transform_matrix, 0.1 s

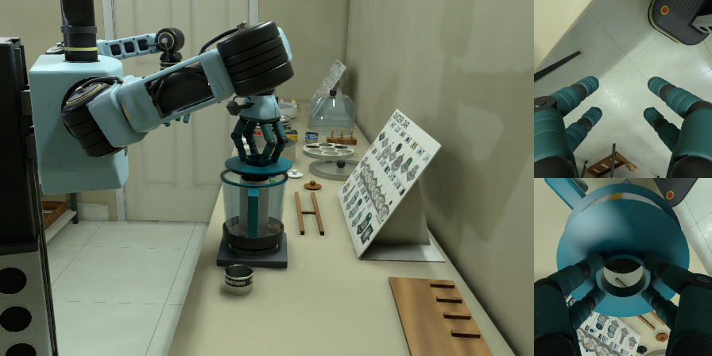R 395 -81 224, 0 0 -100, -50 86 0, 37, tips 19 -26 130, 19 27 131, -19 27 131, -19 -27 131. L 290 388 216, 0 0 -100, -89 -46 0, 48, tips 19 32 131, 19 -32 131, -19 -31 131, -19 31 131. Base. Camera 46 -1102 521, 32 90 -31, 94 -33 2
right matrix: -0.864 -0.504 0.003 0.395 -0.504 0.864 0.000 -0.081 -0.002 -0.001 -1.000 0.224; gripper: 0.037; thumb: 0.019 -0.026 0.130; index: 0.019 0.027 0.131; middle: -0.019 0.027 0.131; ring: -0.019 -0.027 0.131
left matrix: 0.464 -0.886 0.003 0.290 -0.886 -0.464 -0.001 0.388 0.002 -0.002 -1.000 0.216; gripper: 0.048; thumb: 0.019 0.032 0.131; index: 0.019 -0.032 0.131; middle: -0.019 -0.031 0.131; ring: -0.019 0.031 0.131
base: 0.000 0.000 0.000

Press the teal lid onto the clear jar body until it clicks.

right matrix: -0.864 -0.504 0.001 0.383 -0.504 0.864 0.000 -0.087 -0.001 -0.001 -1.000 0.221; gripper: 0.022; thumb: 0.019 -0.009 0.124; index: 0.020 -0.002 0.120; middle: -0.018 -0.001 0.120; ring: -0.018 0.002 0.120
left matrix: 0.464 -0.886 0.003 0.290 -0.886 -0.464 0.000 0.388 0.001 -0.003 -1.000 0.216; thumb: 0.018 0.031 0.131; index: 0.019 -0.031 0.131
